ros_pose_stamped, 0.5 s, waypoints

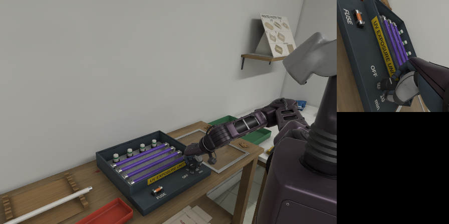R 384 -319 69, 2 -29 -96, 100 9 0, 16, tips 13 19 104, 12 58 105, 5 38 53, -9 35 47, -18 35 43. Base. Camera 137 382 591, 43 -82 -38, -88 -48 4
pose: {position: {x: 0.3838, y: -0.3192, z: 0.0691}, orientation: {x: 0.667, y: 0.731, z: -0.100, w: 0.108}}
gripper: {position: 0.0159}
thumb: {thumb_x: 0.0130, thumb_y: 0.0194, thumb_z: 0.1042}
index: {index_x: 0.0122, index_y: 0.0576, index_z: 0.1051}
middle: {middle_x: 0.0053, middle_y: 0.0382, middle_z: 0.0528}
ring: {ring_x: -0.0086, ring_y: 0.0351, ring_z: 0.0473}
little: {little_x: -0.0184, little_y: 0.0353, little_z: 0.0431}
base: {forward: 0.0000, left: 0.0000, turn_left: 0.000}

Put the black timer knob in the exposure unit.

pose: {position: {x: 0.3855, y: -0.3183, z: 0.0591}, orientation: {x: 0.671, y: 0.726, z: -0.117, w: 0.097}}
gripper: {position: 0.0001}
thumb: {thumb_x: 0.0130, thumb_y: 0.0394, thumb_z: 0.0982}
index: {index_x: 0.0155, index_y: 0.0376, index_z: 0.0988}
middle: {middle_x: 0.0054, middle_y: 0.0378, middle_z: 0.0530}
ring: {ring_x: -0.0087, ring_y: 0.0353, ring_z: 0.0470}
little: {little_x: -0.0178, little_y: 0.0345, little_z: 0.0430}
base: {forward: -0.0002, left: -0.0003, turn_left: 0.000}
